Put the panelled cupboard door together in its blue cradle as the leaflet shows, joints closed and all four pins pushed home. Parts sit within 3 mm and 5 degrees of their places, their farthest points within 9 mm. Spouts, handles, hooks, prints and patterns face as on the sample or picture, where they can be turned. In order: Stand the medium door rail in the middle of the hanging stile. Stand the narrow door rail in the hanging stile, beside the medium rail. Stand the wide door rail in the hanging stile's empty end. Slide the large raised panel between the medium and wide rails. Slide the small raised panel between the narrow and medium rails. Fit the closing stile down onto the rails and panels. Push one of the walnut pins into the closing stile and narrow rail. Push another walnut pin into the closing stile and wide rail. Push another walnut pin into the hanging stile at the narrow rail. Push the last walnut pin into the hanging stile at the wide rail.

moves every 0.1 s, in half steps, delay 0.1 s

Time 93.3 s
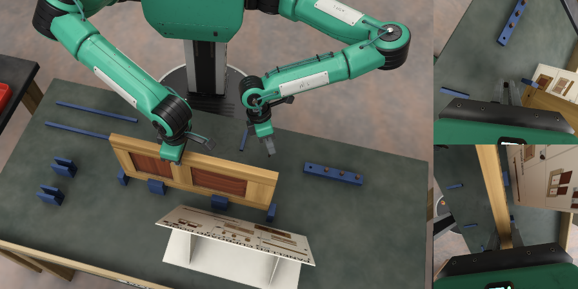C561 R472748373499600499475499403021e404679435 L538778397532587463509459409011e608708438

L413468501475482524500e450488463
L413468503477482524500e448486463
L413468503478482526500e448488465
L413468503478482528500
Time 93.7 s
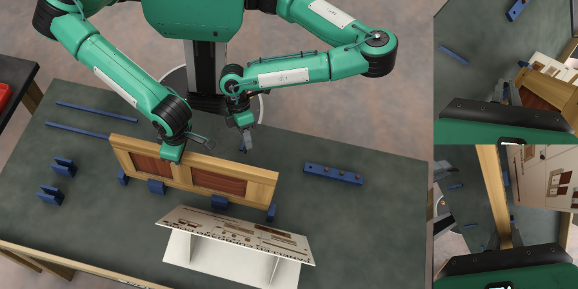C561 R472748373499600499475499403021e404679435 L522773397524585453527448419011e597706430

L415466503478482528500
L416466505480484527500
L418466505480484527500
L418466505480484529500e439496473
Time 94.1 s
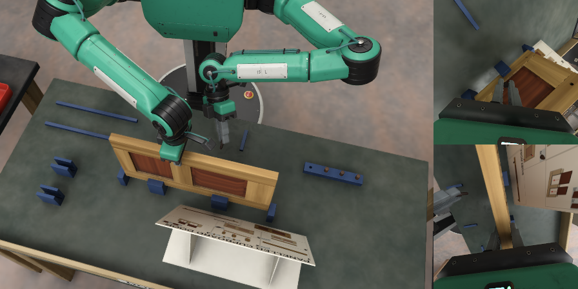C561 R472748373499600499475499403021e404679435 L504766397514580442548443433011e585704423

L418466507483484531500e442494477
L418466507483486531500
L420468506483486531500
L420468508485486533500
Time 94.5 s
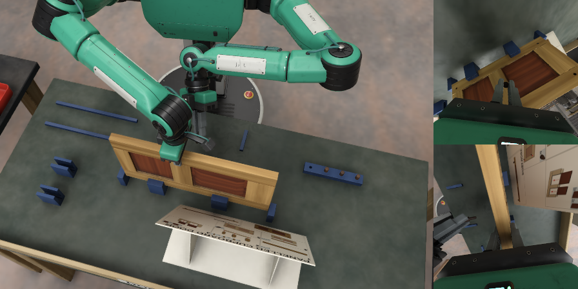C561 R472748373499600499475499403021e404679435 L487759398505574433567447447011e572704417

L420468508485488533500
L420466508485488533500e439504485
L422468508487488534500e438502489
L420470508487490534500
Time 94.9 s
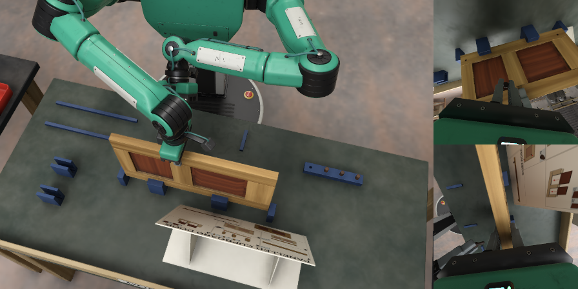C561 R472748373499600499475499403021e404679435 L468751399495564424584462462011e558705414

L420472506489492534500
L418476505489492534500
L419480498489492534500e439516495
L426486491491494532500
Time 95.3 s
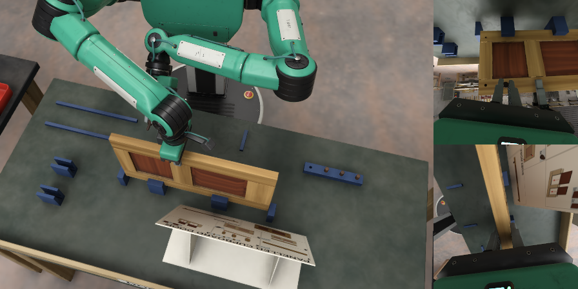C561 R472748373499600499475499403021e404679435 L451746400485555418594482471011e544707412

L437490485494496525500
L457496484496498517500
L476498488497500509500
L491500493499500504500
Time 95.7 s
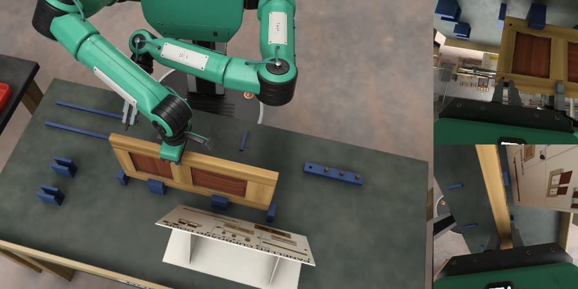C561 R472748373499600499475499403021e404679435 L437744397479548415597498475011e535711411

hold
hold
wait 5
L500504498
L499508496
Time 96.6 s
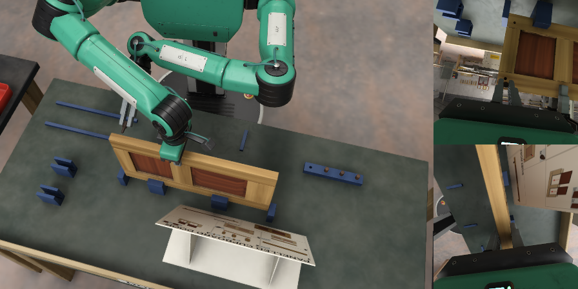C561 R472748373499600499475499403021e404679435 L436744396478547415597500475011e534712411

L499514492502500500500
L498516488
L496512484502500498500
L496506484e500500500
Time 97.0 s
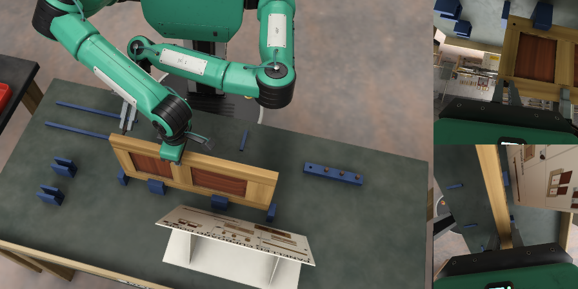C561 R472748373499600499475499403021e404679435 L436747394478548415597500475011e535713411

L496502486e502500500
L496500484e502502500
L495500483e502502500
L495498479
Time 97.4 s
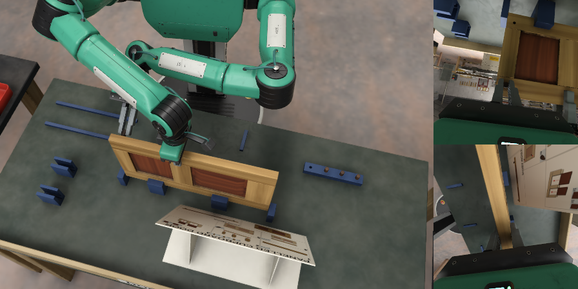C561 R472748373499600499477499403021e404679435 L435748392479549415597499475011e535713411

R501508508 L495498479
L495500479
L495500479
hold
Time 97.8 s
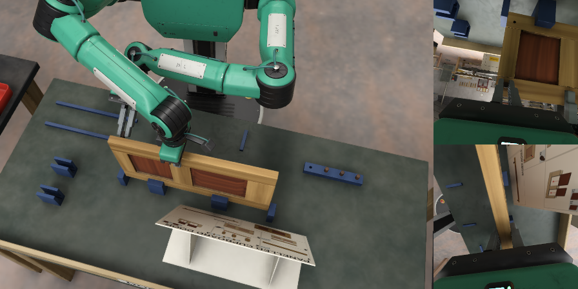C561 R472748372499600500477500403021e404680435 L435748391479549416597499475011e534713411

hold
L498500488498498502510
L502500498498498502509
L504502512
L507504529
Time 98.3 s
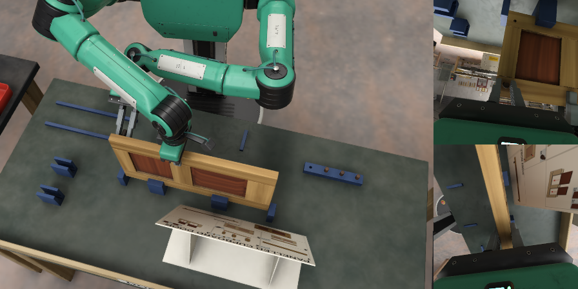C561 R472748373499600500476499403021e404679435 L435748390479549415597500476020e535714411

L507504535
L507504533e498498500
L505502521
hold
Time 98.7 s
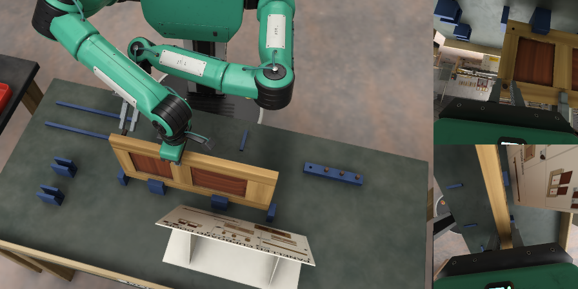C561 R472748373499600499476499403021e404679435 L436749396479549415597500476020e534714411

hold
hold
L500498502500500500480
hold
hold
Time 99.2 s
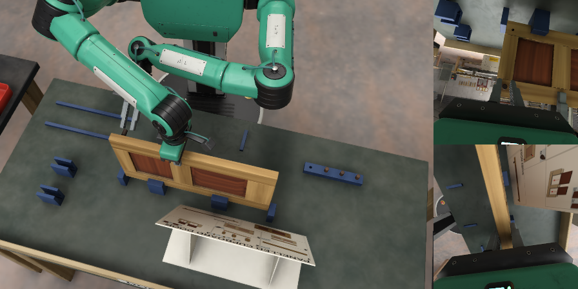C561 R472748373499600499476499403021e404679435 L437749397479549415597500476007e534714411

hold
L500498500
L499498496
L497498492
L496498486
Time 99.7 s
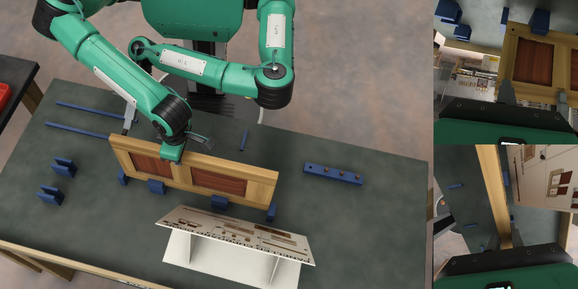C561 R472748373499600499475499403021e404679435 L437749396479549415597500476000e534714411

L495500479
L493500469498500500500
L492500459
L490502447496498501500
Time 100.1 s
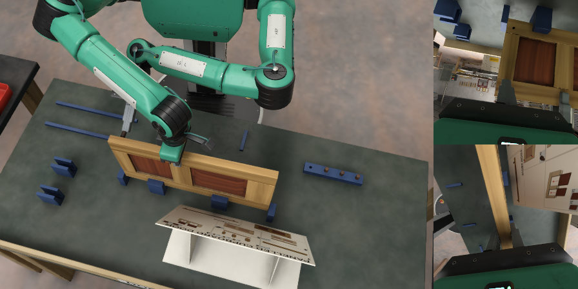C561 R472748372499600500477499403021e405680435 L436749394479549415597500475000e534714411

L489504439e504502499
L491504445496498501500
L495502452
hold
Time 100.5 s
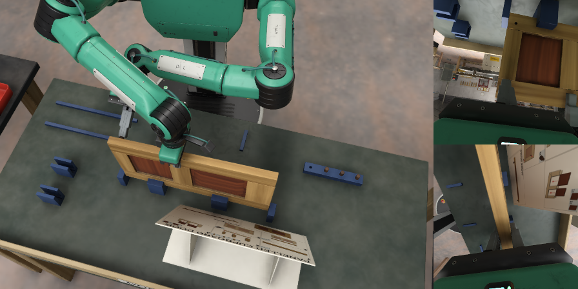C561 R472748372499600501477501403021e405681434 L434749390478548415597499474000e534714411

L501500465
L502500475498496500500
L504500487
L505498495
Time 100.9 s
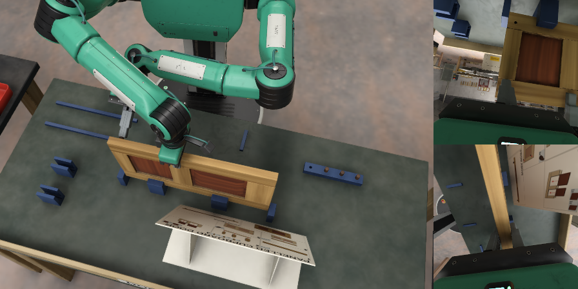C561 R472748371499600501477501403021e405680434 L434749390478548415597499474000e534714411

L504498497500498500500
L501498496
hold
hold
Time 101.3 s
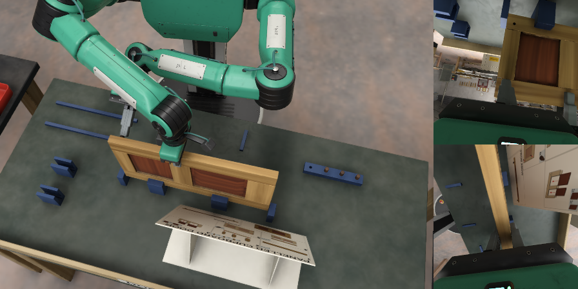C561 R472748372499600499477499403021e404679435 L435749391479549415597499475000e534714411

L504500499500498500531
L511502508
L529508516504500497500e524500498
L548514523509502493500e538494500
Re504502497 L570518520514500488500
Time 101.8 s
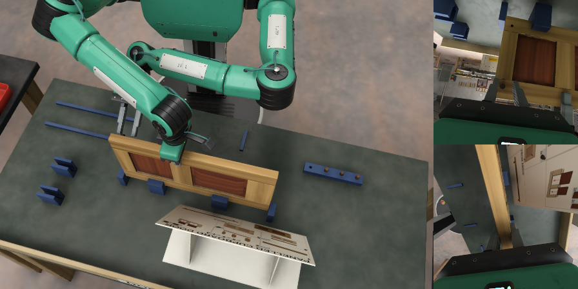C561 R472748373499600499476499403021e404679435 L438750393480550416597499476031e536714411

L585522515520500483500
L596526506523502480500
L603530500525502478500
L607530496525502478500
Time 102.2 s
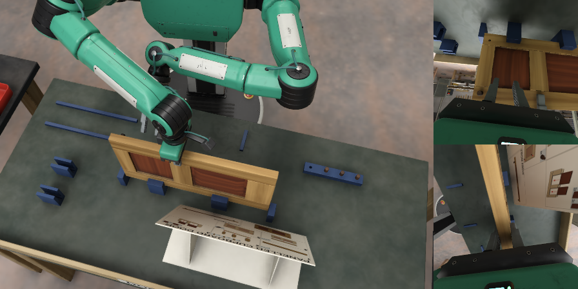C561 R472748373499600499476499403021e405678435 L455754396485563423596491474031e551714411

L608530493527504480500e598506521
L608532493527504480500e603502527
L607534496527504480500e594506530
L607536498529506479500e592512534
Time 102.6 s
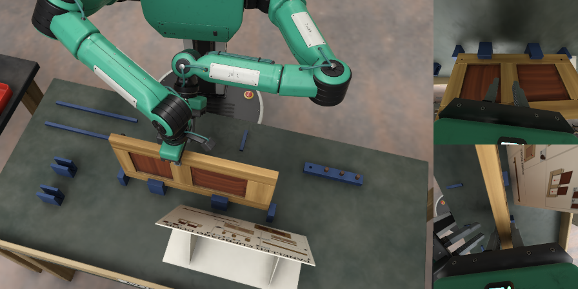C561 R472748373499600499476499403021e405678435 L477761394494578437593482469031e572715415

L605534498530506481500e587512537
L607534498530506481500e581512540
L609532497530506481500e577512543
L607532498530506483500e569510544
